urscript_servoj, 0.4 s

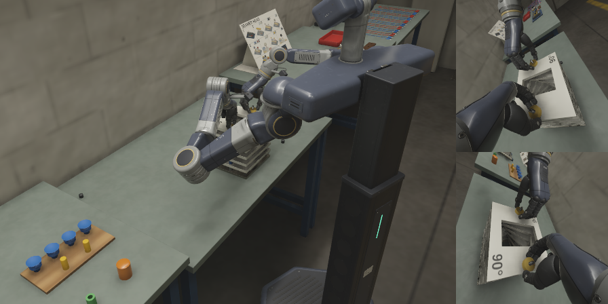R joints 33 85 -85 88 99 -60 -24, 493 -19 216, 0 0 -100, 25 97 0, 25, tips 15 24 124, 24 65 126, 6 63 126, -10 40 66, -21 39 59. L joints 58 64 -72 115 72 -79 -1, 434 137 216, 0 -1 -100, -65 76 -1, 27, tips 15 -25 125, 24 -70 126, 6 -65 126, -10 -40 66, -21 -39 60. Torso joints 603. Base. Camera -682 947 983, 68 -49 -54, -59 -81 -1
servoj([0.5727, 1.4898, -1.4856, 1.5357, 1.7320, -1.0462, -0.4153]) # right
rq_move(189) # right
set_thumb([0.015, 0.024, 0.124]) # right
set_index([0.024, 0.065, 0.126]) # right
set_middle([0.006, 0.063, 0.126]) # right
set_ring([-0.010, 0.040, 0.066]) # right
set_little([-0.021, 0.039, 0.059]) # right
servoj([1.0074, 1.1089, -1.2487, 2.0052, 1.2553, -1.3783, -0.0133]) # left
rq_move(184) # left
set_thumb([0.015, -0.025, 0.125]) # left
set_index([0.024, -0.070, 0.126]) # left
set_middle([0.006, -0.065, 0.126]) # left
set_ring([-0.010, -0.040, 0.066]) # left
set_little([-0.021, -0.039, 0.060]) # left
set_torso([0.603])
set_base([0.000, 0.000, 0.0000])

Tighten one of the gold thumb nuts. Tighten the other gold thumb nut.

servoj([0.5737, 1.4883, -1.4907, 1.5352, 1.7300, -1.0503, -0.4177]) # right
rq_move(239) # right
set_thumb([0.017, 0.049, 0.117]) # right
set_index([0.022, 0.050, 0.122]) # right
set_middle([0.006, 0.050, 0.120]) # right
set_ring([-0.010, 0.040, 0.064]) # right
set_little([-0.021, 0.039, 0.057]) # right
servoj([1.0092, 1.1083, -1.2540, 2.0054, 1.2529, -1.3831, -0.0147]) # left
rq_move(210) # left
set_thumb([0.015, -0.032, 0.123]) # left
set_index([0.024, -0.060, 0.125]) # left
set_middle([0.006, -0.061, 0.125]) # left
set_ring([-0.010, -0.040, 0.065]) # left
set_little([-0.021, -0.039, 0.059]) # left
